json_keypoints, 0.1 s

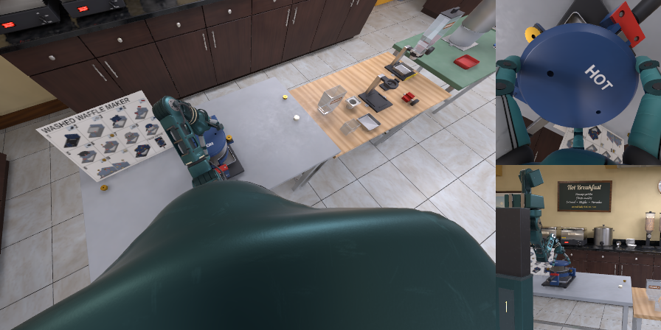R 540 38 183, -1 -1 -100, -43 90 -1, 148, tips 0 -94 147, 81 47 147, -81 47 146. Base. Camera 90 -18 795, 41 -13 -90, -30 -95 0
{"arm": {"points": [540.9, 39.9, 303.3, 576.1, -37.5, 184.1, 503.7, 113.8, 182.6], "thumb": [0.0, -93.9, 146.5], "index": [80.7, 46.6, 146.6], "middle": [-80.8, 46.6, 146.5]}, "base": [0.0, 0.0, 0.000]}

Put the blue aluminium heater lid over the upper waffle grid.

{"arm": {"points": [540.2, 40.0, 305.4, 575.9, -37.4, 186.3, 503.6, 114.0, 184.5], "thumb": [0.0, -53.9, 155.5], "index": [43.8, 15.6, 155.6], "middle": [-45.8, 17.6, 155.5]}}
